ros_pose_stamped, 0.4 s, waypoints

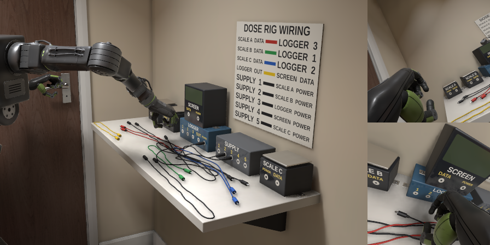R 326 -596 62, 21 4 -98, 44 -90 6, 9, tips 17 29 106, 17 65 108, 7 43 74, -10 40 66, -21 39 60. L 408 -64 169, 40 -71 -59, -42 43 -80, 9, tips 18 -30 106, 17 -65 108, 6 -43 74, -10 -40 66, -22 -39 60. Base. Camera -1178 -1131 504, 93 28 -25, 29 -96 1
right_pose: {position: {x: 0.3261, y: -0.5961, z: 0.0622}, orientation: {x: 0.967, y: 0.229, z: 0.109, w: 0.004}}
right_gripper: {position: 0.0094}
right_thumb: {thumb_x: 0.0174, thumb_y: 0.0294, thumb_z: 0.1062}
right_index: {index_x: 0.0175, index_y: 0.0645, index_z: 0.1080}
right_middle: {middle_x: 0.0066, middle_y: 0.0431, middle_z: 0.0742}
right_ring: {ring_x: -0.0096, ring_y: 0.0399, ring_z: 0.0661}
right_little: {little_x: -0.0214, little_y: 0.0388, little_z: 0.0598}
left_pose: {position: {x: 0.4078, y: -0.0643, z: 0.1686}, orientation: {x: -0.292, y: 0.841, z: -0.448, w: 0.081}}
left_gripper: {position: 0.0092}
left_thumb: {thumb_x: 0.0176, thumb_y: -0.0298, thumb_z: 0.1061}
left_index: {index_x: 0.0175, index_y: -0.0646, index_z: 0.1080}
left_middle: {middle_x: 0.0062, middle_y: -0.0434, middle_z: 0.0741}
left_ring: {ring_x: -0.0098, ring_y: -0.0400, ring_z: 0.0661}
left_little: {little_x: -0.0216, little_y: -0.0393, little_z: 0.0595}
base: {forward: 0.0000, left: 0.0000, turn_left: 0.000}

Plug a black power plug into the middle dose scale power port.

right_pose: {position: {x: 0.3649, y: -0.5792, z: 0.0378}, orientation: {x: 0.951, y: 0.286, z: 0.114, w: -0.009}}
right_gripper: {position: 0.0095}
right_thumb: {thumb_x: 0.0174, thumb_y: 0.0291, thumb_z: 0.1061}
right_index: {index_x: 0.0172, index_y: 0.0641, index_z: 0.1079}
right_middle: {middle_x: 0.0065, middle_y: 0.0437, middle_z: 0.0737}
right_ring: {ring_x: -0.0096, ring_y: 0.0400, ring_z: 0.0655}
right_little: {little_x: -0.0210, little_y: 0.0393, little_z: 0.0594}
left_pose: {position: {x: 0.4087, y: -0.0643, z: 0.1685}, orientation: {x: -0.292, y: 0.841, z: -0.448, w: 0.082}}
left_gripper: {position: 0.0091}
left_thumb: {thumb_x: 0.0176, thumb_y: -0.0299, thumb_z: 0.1058}
left_index: {index_x: 0.0173, index_y: -0.0646, index_z: 0.1072}
left_middle: {middle_x: 0.0061, middle_y: -0.0434, middle_z: 0.0738}
left_ring: {ring_x: -0.0098, ring_y: -0.0404, ring_z: 0.0659}
left_little: {little_x: -0.0214, little_y: -0.0393, little_z: 0.0595}
